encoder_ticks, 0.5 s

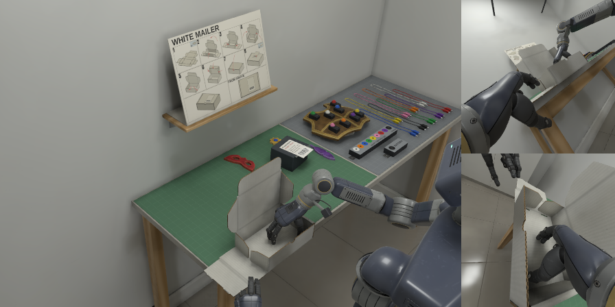R joints 10 53 -52 76 56 -74 -23, 527 52 778, 1 1 -100, 38 92 1, 79, tips 14 -2 124, 24 93 125, 7 91 124, -10 40 65, -21 39 59. L joints 91 3 -37 88 96 -94 -90, 415 291 763, 65 -54 -54, -42 34 -84, 83, tips 15 2 124, 24 -95 126, 6 -96 125, -10 -40 66, -21 -39 59. Torso joints 440. Base. Camera -263 921 1952, 64 -51 -58, -62 -78 1
2157,2648,1461,2914,2680,1201,1788,79,14,-2,124,24,93,125,7,91,124,-10,40,65,-21,39,59,3082,2080,1631,3046,3138,981,1030,83,15,2,124,24,-95,126,6,-96,125,-10,-40,66,-21,-39,59,440,0,0,2048

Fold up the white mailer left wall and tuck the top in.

2165,2626,1457,2907,2678,1218,1772,76,15,2,124,24,93,125,7,92,126,-10,40,64,-21,39,59,3015,2136,1626,2735,3286,926,775,83,15,3,124,24,-96,126,6,-96,125,-10,-40,66,-21,-39,60,439,0,0,2048
